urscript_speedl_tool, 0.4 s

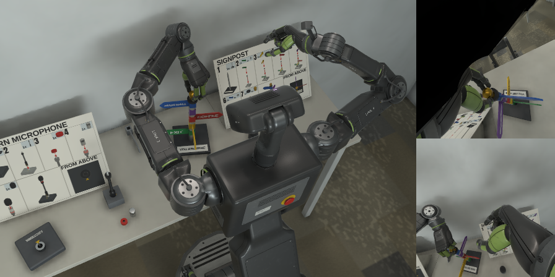R 246 1092 1093, -77 64 -1, -2 0 100, 26, tips 15 18 124, 15 76 126, 6 43 74, -10 40 66, -21 39 60. L 9 1289 1051, 0 100 0, -62 0 78, 25, tips 14 -26 124, 25 -65 126, 6 -66 125, -10 -43 56, -22 -41 51. Base. Camera 1590, 4 83 56, 100 -5 0

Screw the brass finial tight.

speedl(in_tool([0.001, 0.000, 0.001, 0.00, 0.00, 0.00]), a=5) # right
rq_move(186) # right
set_thumb([0.000, 0.000, 0.000]) # right
set_index([0.000, 0.000, 0.000]) # right
set_middle([0.000, 0.000, 0.000]) # right
set_ring([0.000, 0.000, 0.000]) # right
set_little([0.000, 0.000, 0.000]) # right
speedl(in_tool([0.002, 0.001, -0.001, 0.00, 0.00, -1.54]), a=5) # left
rq_move(157) # left
set_thumb([0.002, 0.009, 0.000]) # left
set_index([-0.001, -0.015, 0.000]) # left
set_middle([0.000, -0.013, 0.000]) # left
set_ring([-0.001, 0.003, 0.014]) # left
set_little([0.000, 0.004, 0.012]) # left
set_base([0.000, 0.000, 0.000])
